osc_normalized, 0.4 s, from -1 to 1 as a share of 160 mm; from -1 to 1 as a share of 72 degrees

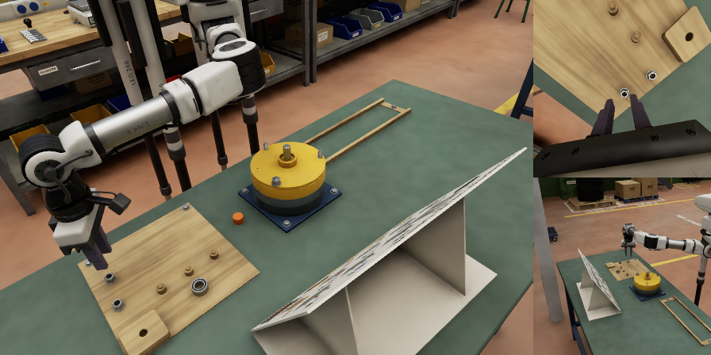R 558 -519 71, 1 1 -100, 86 -52 0, 28. Base. Camera 1119 -533 591, -63 46 -63, 64 76 -8

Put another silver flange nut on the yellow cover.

[-0.010, -0.039, -0.050, 0.005, 0.003, 0.059, 0.49, 0.000, 0.000, 0.000]
